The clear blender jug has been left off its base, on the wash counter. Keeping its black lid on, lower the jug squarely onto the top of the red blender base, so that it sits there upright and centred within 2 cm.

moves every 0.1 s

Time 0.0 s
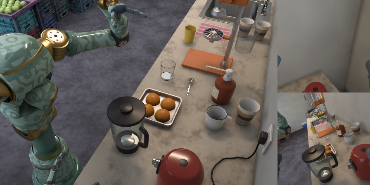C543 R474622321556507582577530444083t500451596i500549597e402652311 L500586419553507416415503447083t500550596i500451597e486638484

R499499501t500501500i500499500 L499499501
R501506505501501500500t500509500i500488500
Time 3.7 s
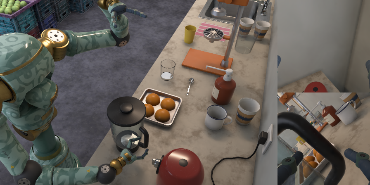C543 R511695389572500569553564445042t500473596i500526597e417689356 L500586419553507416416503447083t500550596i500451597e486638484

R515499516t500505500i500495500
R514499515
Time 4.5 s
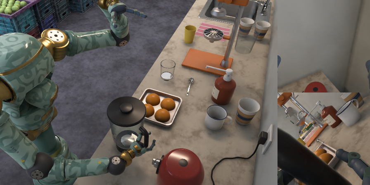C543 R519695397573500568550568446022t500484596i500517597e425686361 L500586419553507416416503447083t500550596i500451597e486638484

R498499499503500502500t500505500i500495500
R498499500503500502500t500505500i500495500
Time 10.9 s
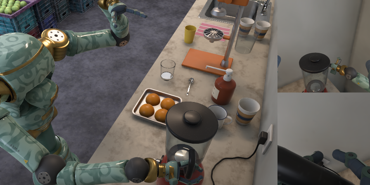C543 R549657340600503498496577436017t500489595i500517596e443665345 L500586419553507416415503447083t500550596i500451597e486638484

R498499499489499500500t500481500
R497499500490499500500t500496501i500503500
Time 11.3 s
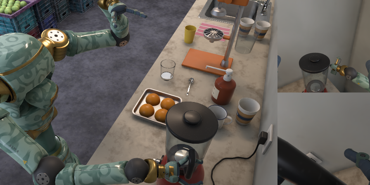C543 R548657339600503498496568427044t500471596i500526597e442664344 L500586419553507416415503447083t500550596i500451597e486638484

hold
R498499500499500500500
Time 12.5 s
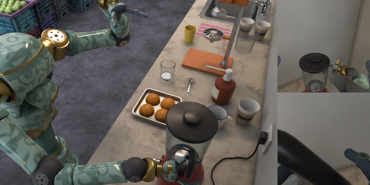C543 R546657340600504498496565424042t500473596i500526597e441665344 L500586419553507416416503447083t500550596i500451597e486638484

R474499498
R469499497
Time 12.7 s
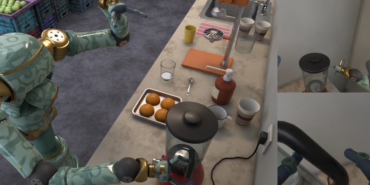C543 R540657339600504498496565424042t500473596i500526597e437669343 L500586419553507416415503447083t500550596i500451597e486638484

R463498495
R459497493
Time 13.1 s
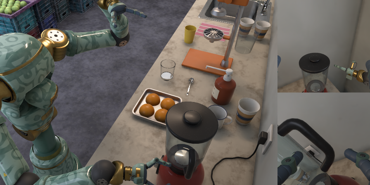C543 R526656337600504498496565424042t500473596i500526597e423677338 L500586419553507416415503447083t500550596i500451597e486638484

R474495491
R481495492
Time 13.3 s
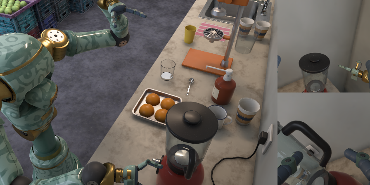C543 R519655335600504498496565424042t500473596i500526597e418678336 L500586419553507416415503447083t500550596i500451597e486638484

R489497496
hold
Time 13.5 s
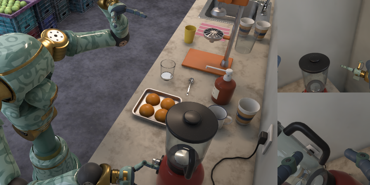C543 R518655334600504498496565424042t500473596i500526597e416678334 L500586419553507416415503447083t500550596i500451597e486638484

R499499500
hold
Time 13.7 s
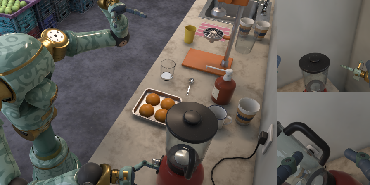C543 R518655334600504498496565424042t500473596i500526597e416678334 L500586419553507416415503447083t500550596i500451597e486638484

hold
hold
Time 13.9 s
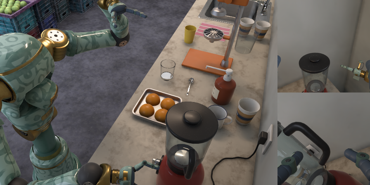C543 R518655334600504498496565424042t500473596i500526597e416678334 L500586419553507416415503447083t500550596i500451597e486638484

R499499500
hold
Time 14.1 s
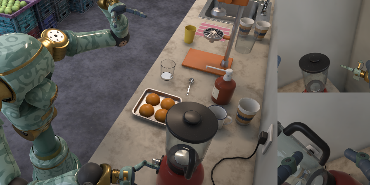C543 R518655334600504498496565424042t500473596i500526597e416678334 L500586419553507416415503447083t500550596i500451597e486638484

hold
hold
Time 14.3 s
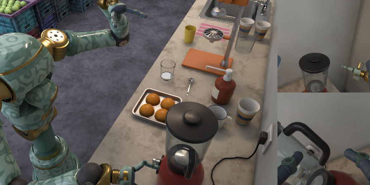C543 R518655334600504498496565424042t500473596i500526597e416678334 L500586419553507416416503447083t500550596i500451597e486638484

done
